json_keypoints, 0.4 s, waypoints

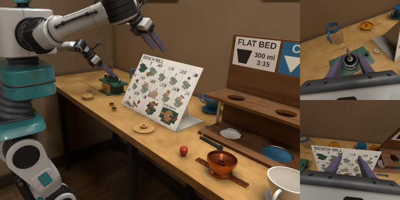R 557 -261 333, 71 -4 -71, -6 -100 0, 64. L 573 173 111, 68 -22 -70, -31 -95 0, 58. Base. Camera -198 -1109 492, 61 72 -34, 77 -64 3
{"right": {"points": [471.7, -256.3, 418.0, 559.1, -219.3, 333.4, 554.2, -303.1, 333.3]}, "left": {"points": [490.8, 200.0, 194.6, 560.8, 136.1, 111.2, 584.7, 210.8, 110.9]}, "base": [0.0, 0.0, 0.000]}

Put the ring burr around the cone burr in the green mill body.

{"right": {"points": [471.9, -256.2, 418.2, 559.3, -219.2, 333.6, 554.3, -303.0, 333.4]}, "left": {"points": [490.9, 200.3, 194.6, 558.5, 129.0, 111.4, 586.9, 218.0, 110.6]}}
